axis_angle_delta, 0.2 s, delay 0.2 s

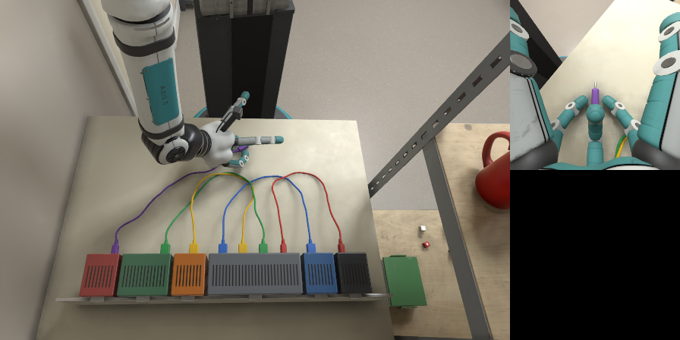R 359 -87 19, -27 64 -72, 77 -31 -56, 95, tips 0 -124 123, 112 -36 129, 12 17 147, 13 -17 93, -19 -6 147. Base. Camera 768 -174 756, -41 13 -90, 19 98 6

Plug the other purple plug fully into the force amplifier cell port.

position: 0.0 0.0 0.0; rotation: -0.83 -0.56 -0.09 0.1; gripper: 8.9; thumb: 0.0 0.0 -0.1; index: 0.0 0.0 0.0; middle: -0.6 -0.8 -0.2; ring: 0.0 0.0 0.0; little: 1.0 0.3 -0.3
base: 0.0 0.0 0.0
